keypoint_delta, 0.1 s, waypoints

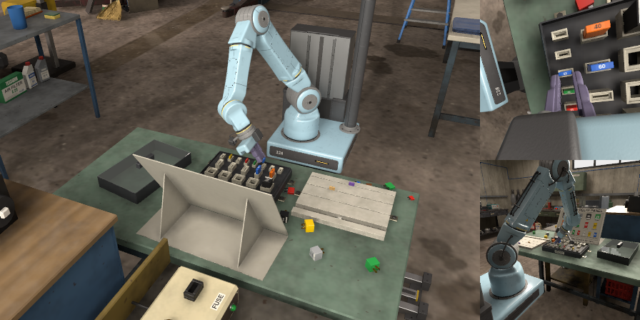R 70 869 1328, 52 82 -22, -41 1 -91, 18. Base. Camera 941, 0 56 83, 100 1 0

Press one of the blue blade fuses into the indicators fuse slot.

R500510501492500485507500517 B500500500
